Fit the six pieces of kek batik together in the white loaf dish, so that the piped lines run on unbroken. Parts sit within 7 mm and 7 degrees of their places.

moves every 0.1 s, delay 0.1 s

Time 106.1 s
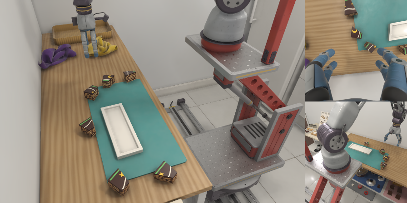C538 R436615484500600500521500402102t518441647i518559647m482559647r482441647e495479482

R527550503500508500500t500506500i500489500m500489500r500511500
R524544503500508500500t500507500i500491500m500491500r500509500
R518533502500506500500t500508500i500496500m500496500r500504500
R511521501500504500500t500508500i500497500m500497500r500503500
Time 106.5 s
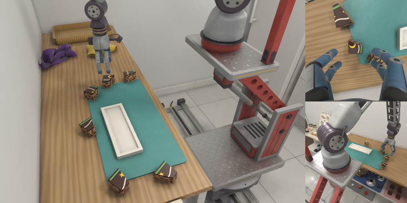C538 R448639486500600500507500400079t518449647i518545647m482545647r482455647e486490484

R506511501t500499500i500495500m500495500r500505500
R502505501t500507500i500482498m500482498r500518498
R500501500t500500499i500500499m500500499r500500499
Rt500503500i500505500m500505500r500495500
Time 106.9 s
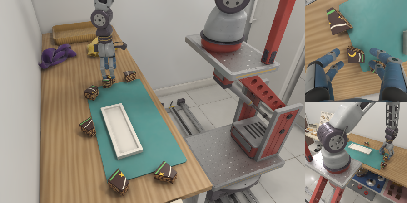C538 R451643486500600500505500400069t518454647i518538647m482538647r482462647e485492484

hold
hold
R499503500t500501500
R499507500
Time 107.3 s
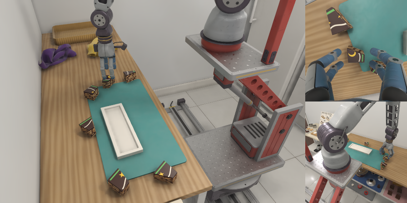C538 R450643486500600500505500400070t518457647i518543647m482543647r482457647e484492484

R499512500
R500516501
R500518501
R500518500
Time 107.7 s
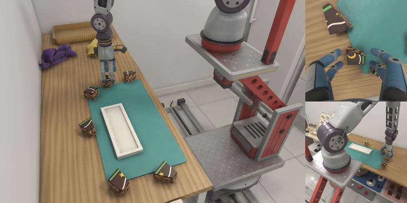C538 R450648486500600500505500400070t518457647i518543647m482543647r482457647e481497485

R500514500
R500510500
hold
hold
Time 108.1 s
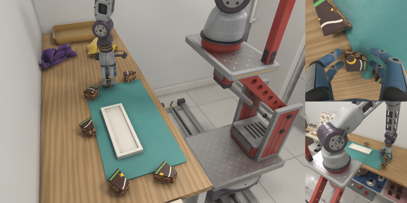C538 R450654486500600500505500400070t518457647i518543647m482543647r482457647e479501485

hold
hold
Rm500492500r500508500
Rm500489500r500511500
Rm500490500r500510500
